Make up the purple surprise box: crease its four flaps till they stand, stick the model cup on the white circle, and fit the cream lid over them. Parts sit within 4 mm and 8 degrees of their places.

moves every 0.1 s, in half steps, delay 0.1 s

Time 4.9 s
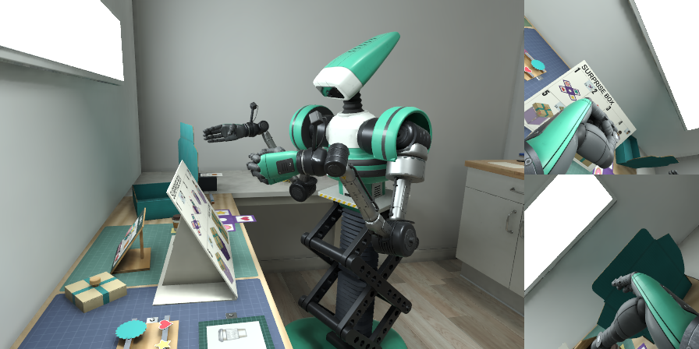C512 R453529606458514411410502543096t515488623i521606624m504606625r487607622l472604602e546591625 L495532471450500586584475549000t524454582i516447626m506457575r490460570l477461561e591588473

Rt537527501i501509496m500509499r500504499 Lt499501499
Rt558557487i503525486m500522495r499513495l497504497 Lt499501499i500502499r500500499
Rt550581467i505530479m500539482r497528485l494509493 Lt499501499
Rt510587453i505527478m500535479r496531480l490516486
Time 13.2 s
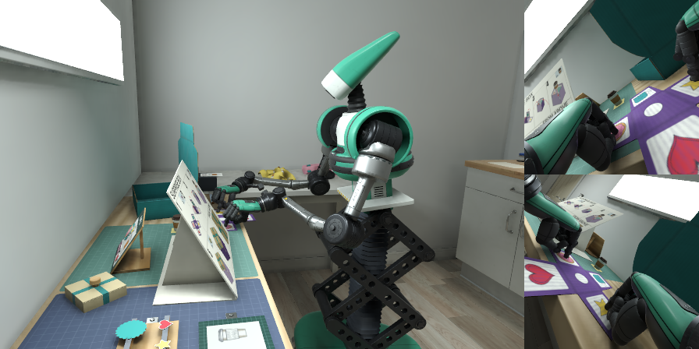C512 R454610598462582457447442438000t521544580i517548625m506544574r490540566l478538559e566589646 L469610552444582484578558522000t521456581i517450625m506456574r490460566l478462560e561591494

R475506522 L512506534i501506498
R475506520 L512506534
R478506517i500498499 L512504532
R482504516 L510504528
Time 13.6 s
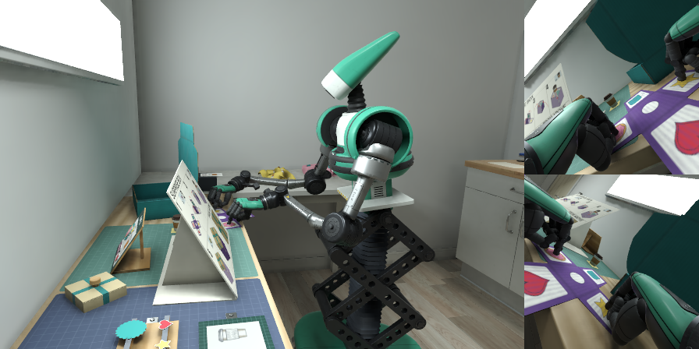C512 R450610602462582457447442438000t521544580i517550625m506544574r490540566l478538559e562588646 L471610559444582484578558523000t521456581i517451625m506456574r490460566l478462560e561592499

R487504512i500497499 L508506521e495500512
R490504509i499500500 L506504515
R493500504i500499500 L502500508
R497492503i500496499 L501492502
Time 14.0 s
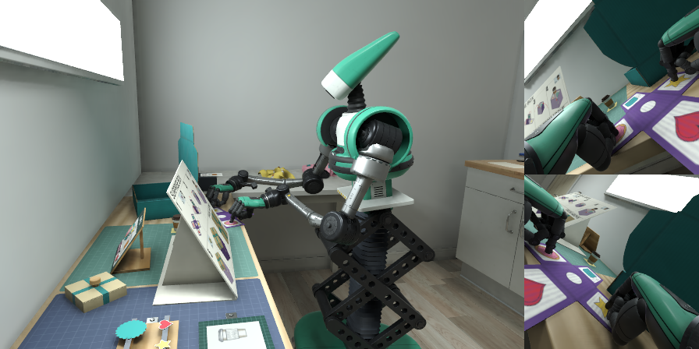C512 R448610604462582457447442438000t521544580i517550625m506544574r490540566l478538559e559587646 L472610563444582484578558523000t521456581i517452625m506456574r490460566l478462560e561592502

R498476507503502497500 L503478489501500498500
R497460511506504492500i500495498 L504466478502498493500
R493460512514510483500i500499500 L506464471508494483500i500499500
R489472512520514475500i500502501 L506470471510490472500i500498501
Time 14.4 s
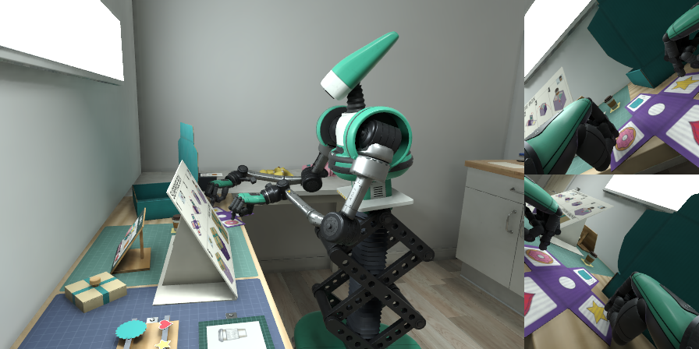C512 R447606606464584459444445438000t521544580i517546624m506544574r490540566l478538559e558586648 L473606561446583485580556523000t521456580i518456623m506456574r490460566l478462560e561592501

R487482512521516473500 L503480476513488467500
R487486512521518473500 L503486480513488467500e487496520
R487488514523518472500 L503488480513488467500i499498501
R487488514523518472500 L504488480513488465500
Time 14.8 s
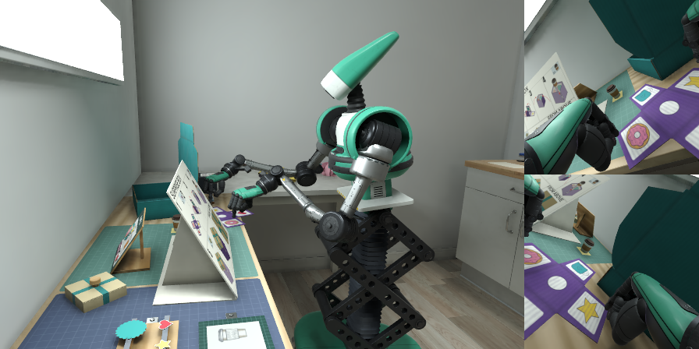C512 R445602609479595478427469439000t521544580i517548625m506544574r490540566l478538559e552580653 L475602556469595490588532535000t521456580i518454624m506456574r490460566l478462560e560592504

R487490512523518472500 L504490480513488465500
R487492512523518472500 L503492480513488467500
R487492512523518472500 L503492480513488467500e471486515
R488492510522516475500 L503492482513490467500e463482501
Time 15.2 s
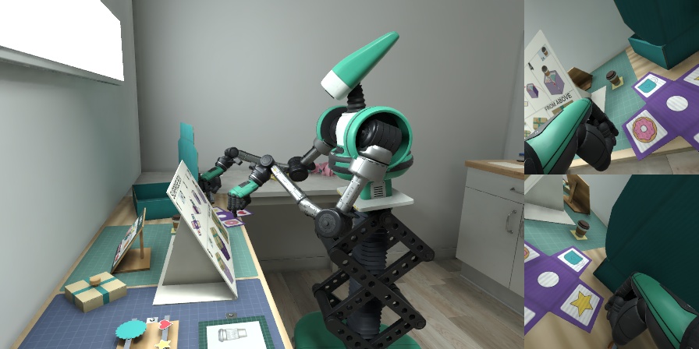C512 R443600613497600496416495446000t521544580i518548625m506544574r490540566l478538559e542574653 L477600552494600499589506545000t521456581i517452624m506456574r490460566l478462560e557590509

R492494507514510485500 L503496489508494479500e474486497
R497496503 L501498496
hold
R502498499500500500500
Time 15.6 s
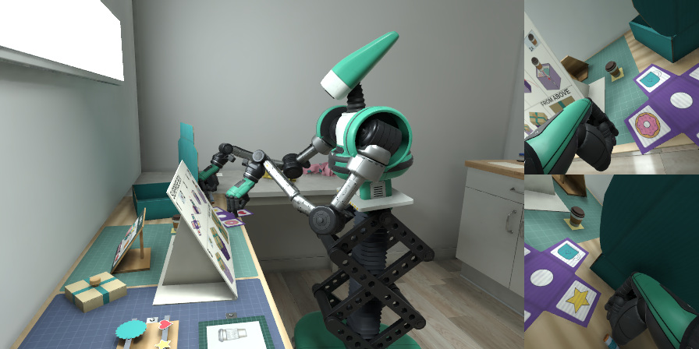C512 R442599614506600504413507452000t521544580i518548625m506544574r490540566l478538559e536571651 L477599550506600504587493548000t521456581i517452624m506456574r490460566l478462560e552588510

hold
hold
hold
hold
R497522503498496501500 L508518506500494500500
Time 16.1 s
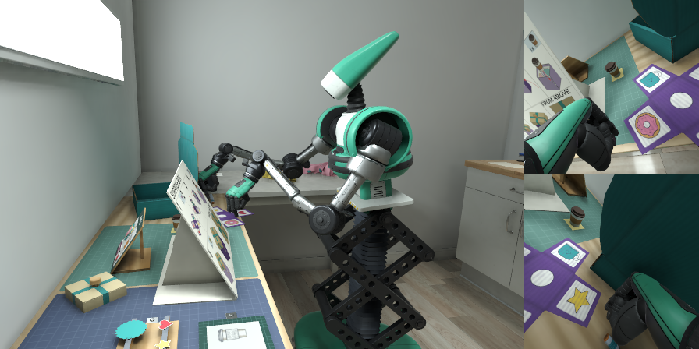C512 R442599614506600504413508452000t521544580i518548625m506544574r490540566l478538559e536571651 L477599550506600504587493548000t521456581i517452624m506456574r490460566l478462560e552588510

R493544504498492501500 L512538511500490500500
R494550502 L509546508
R498542501500496500500 L503540503
R500532500 L500532500
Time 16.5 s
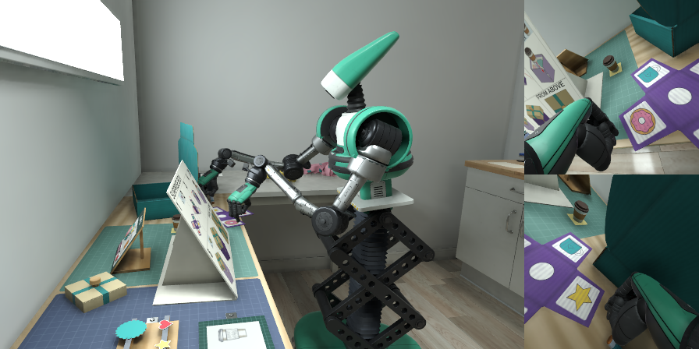C512 R441606615506600503414507449000t521544580i518548625m506544574r490540566l478538559e536572650 L479605552506600504585493552000t521456581i517452624m506456574r490460566l478462560e555589510

R502522499 L500522500
R507516494 L497512505
R509516489i499502501 L493510512
R512516484 L491510517e487496506
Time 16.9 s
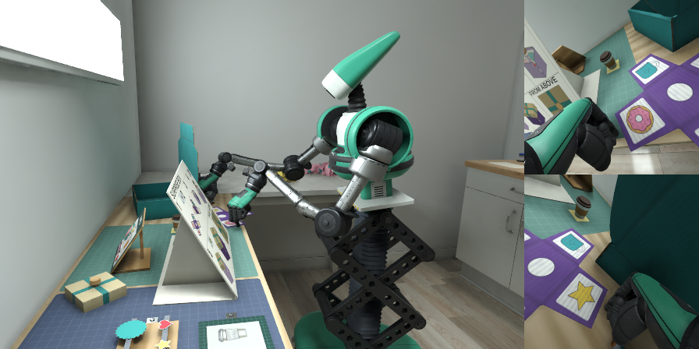C512 R441609615505600503415506448000t521544580i518546624m506544574r490540566l478538559e537573649 L479609552505600504585493552000t521456581i517453624m506456574r490460566l478462560e556590510

R512516484i499504501 L491510517i500499501e484494501
Ri499504501 Le489496499
Ri499505502 L497508509i499495502
Ri499506502 Li499496501
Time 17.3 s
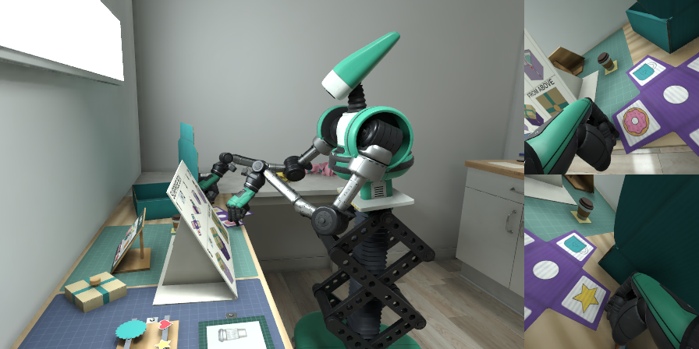C512 R442609613505600504415506448000t521544580i518546623m506544574r490540566l478538559e537573649 L478609553506600503585493553000t521456580i518456623m506456574r490460566l478462560e554589510

Ri499505502 Li499496502
R505514490 Li499494502
R503506491 L498506507i499496502
R504494493i499506502 L499504504i499493502
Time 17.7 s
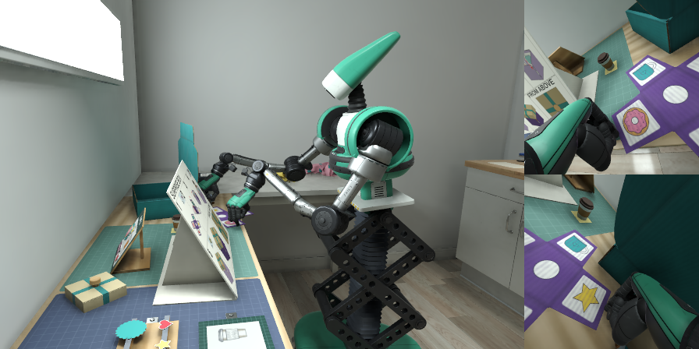C512 R442609613505600504415506448000t521544580i518546624m506544574r490540566l478538559e538573649 L478609554506600503585493553000t521456580i518456623m506456574r490460566l478462560e554589510

R503486491 L497504503500500500500i499493502
R503480491 Li499495502
R504474493495500497500i499500500 Li499494502
R505470490493500496500i500499500
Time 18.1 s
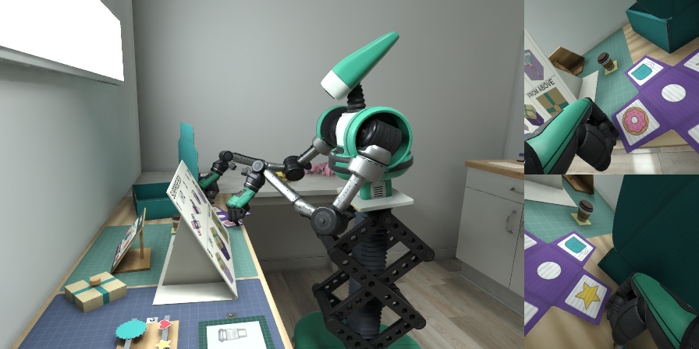C512 R442607613506600504415507448000t521544580i516553626m506544574r490540566l478538559e537573649 L478609554506600503585493553000t521456581i518455623m506456574r490460566l478462560e554589510

R507468488490500495500
R509466483489498493500 Li499494502
R512466478489498493500i500498499 Li499493503
R515468473489498491500i500497499 Li499492503
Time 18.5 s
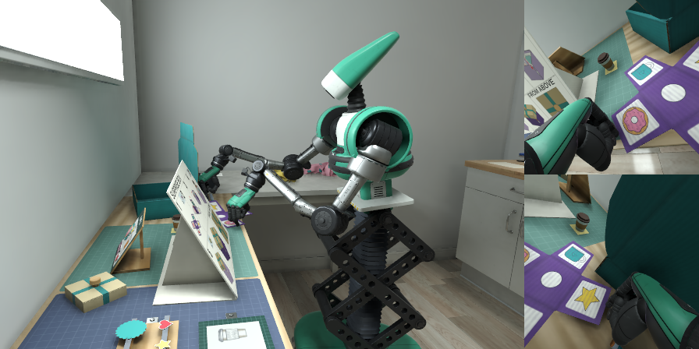C512 R443600611508600498415506448000t521544580i516554626m506544574r490540566l478538559e536571650 L478609554506600503585493553000t521456581i518454623m506456574r490460566l478462560e554589510

R518472470489498491500i501496499
R520476469489500493500i501495499 Li499494502
R523482464491500492500 Li499493502
R524488462491498492500i501495498
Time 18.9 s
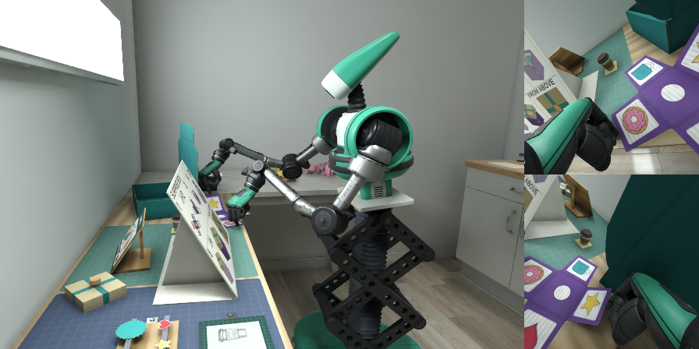C512 R446593606512599491415506448000t521544580i517550625m506544574r490540566l478538559e534571649 L478609554506600503585493553000t521456581i517453624m506456574r490460566l478462560e554589510

R522500462489498493500 Li499493502
R518514470489500493500i500498499 L500504500i499492502
R513528480492500494500i500498500
R507534488493500496500 Li499492502
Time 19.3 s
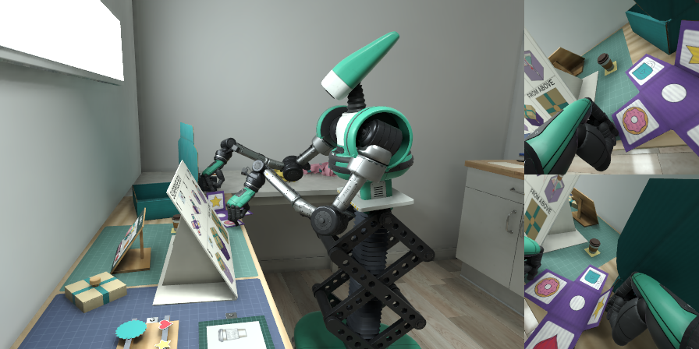C512 R451592598518597484416507447000t521544580i518545623m506544574r490540566l478538559e535573647 L477609554506600504585493553000t521456581i517452624m506456574r490460566l478462560e554589510

R505532490490500495500i500500501 Li499492502
R505528490488500493500 Li500499501
R505524488485500490500i499503501 Li500501500
R505524490480500487500i499502501 Li500502500
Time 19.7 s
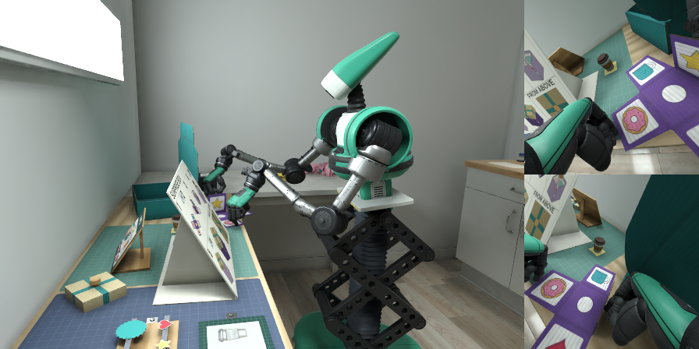C512 R453598596521595479416506446000t521544580i518544623m506544574r490540566l478538559e538576646 L478609554506600504585493552000t521456581i517451624m506456574r490460566l478462560e554589510

R505526490477500484500 Li500499500
R505528490477500486500i500502501 Li500499500
R505526490485500492500 Li500503499
R507526489i499503501 Li499500500
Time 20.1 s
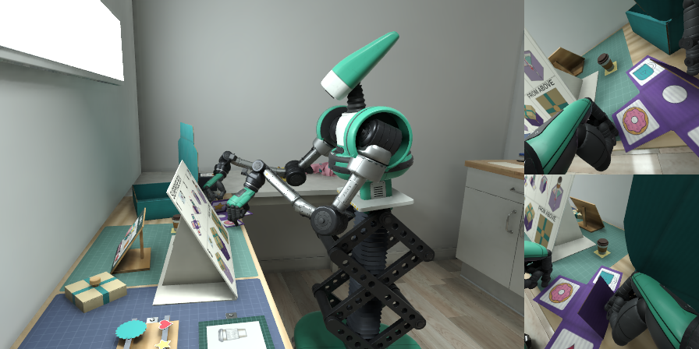C512 R454604592531588463416506445000t521544580i517547624m506544574r490540566l478538559e538578643 L477609554505600504585493553000t521456581i517453624m506456574r490460566l478462560e554589510

R504524493 Li501505498
R503522497 Li501503499
R500514500 Li501503499
Li500503499
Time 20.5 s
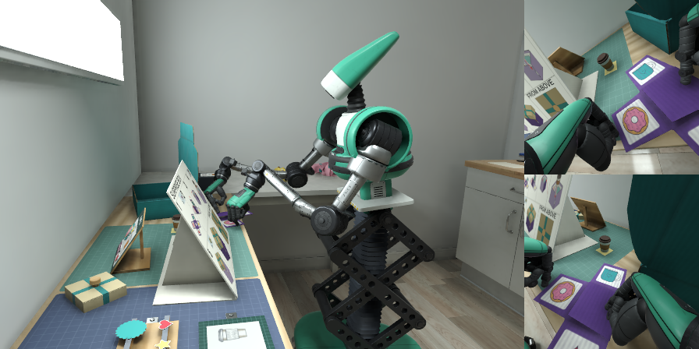C512 R455608591531586461417505445000t521544580i517548625m506544574r490540566l478538559e540579642 L477609554506600504585493553000t521456581i518456623m506456574r490460566l478462560e554589510

Li501505498
Li501505498
Li499497502
Ri499503501 Li499495502
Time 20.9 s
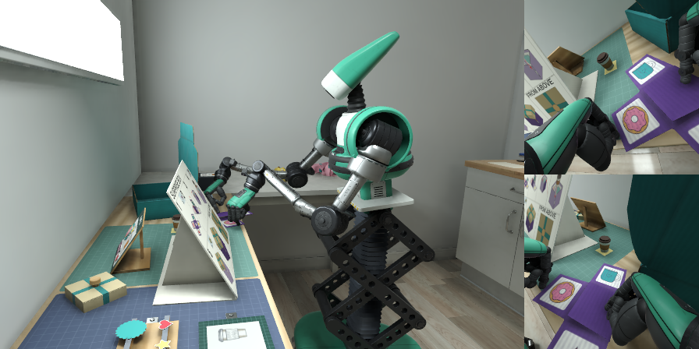C512 R455608591531587461416505445000t521544580i517547624m506544574r490540566l478538559e540579642 L478610554506600503585493553000t521456580i519460621m506456574r490460566l478462560e554589510

Li499494502
Li499495502
R497504509i499503501 Li498495502
R491500519 Li498495502
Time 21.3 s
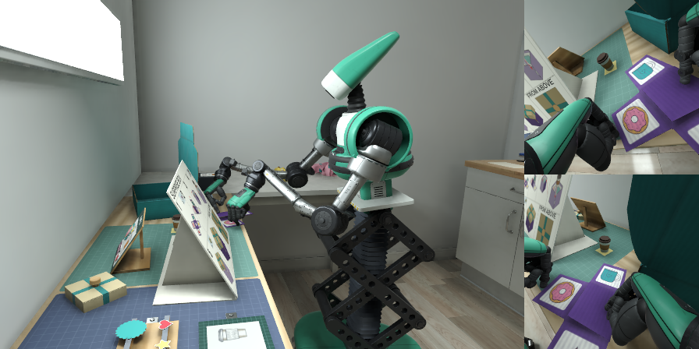C512 R455608591531587461416505445000t521544580i517547624m506544574r490540566l478538559e540579642 L478609554506600504585493552000t521456581i518456623m506456574r490460566l478462560e554589510

R488500522504500501500i499503501
R489504518507500502500 L498502501i499495501
R493508511507500504500 L497502505i498494501e493496498
R494512508507500504500 L494504508e488492495
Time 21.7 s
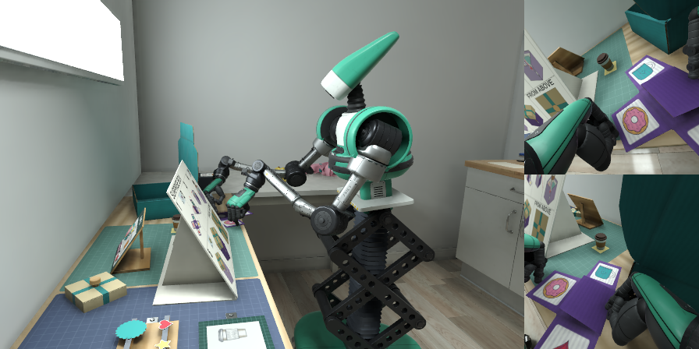C512 R453609595531588463417506445000t521544580i517549625m506544574r490540566l478538559e538578643 L477609554506600504585493552000t521456581i518455623m506456574r490460566l478462560e554589510

R497510505505500503500 L494504508i498491503e486492494
L494504508i499497501e486494494
R500510500502500499500 Li499499501e491496497
R500510500 Li500501500
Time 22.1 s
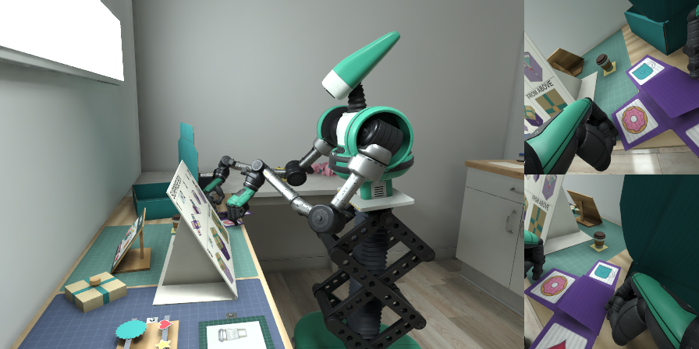C512 R452609596528590466416505446000t521544580i517548624m506544574r490540566l478538559e538578643 L477609555506600503585493553000t521456581i517452624m506456574r490460566l478462560e551587509

L495504506i499497501
Li500502499
Li499500500
L497500505
L499496504i500502499
Ri499504501 L499488504i500503499
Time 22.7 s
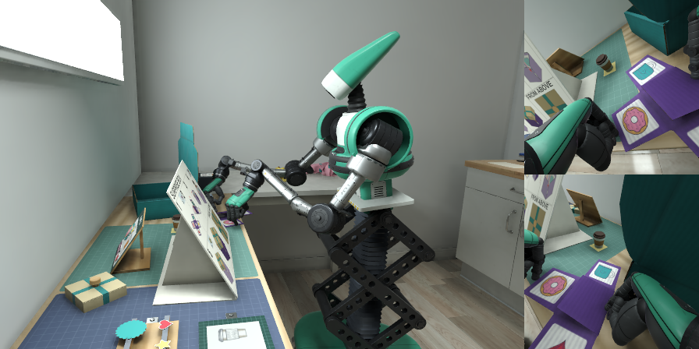C512 R452609596528590466416506446000t521544580i517547624m506544574r490540566l478538559e538577643 L477609555506600503585493553000t521456581i517453624m506456574r490460566l478462560e551587509

L499480504i501506498
L497474505505500503500i500504498
L495470506507500504500i501506497
Ri499506502 L494466508508500506500
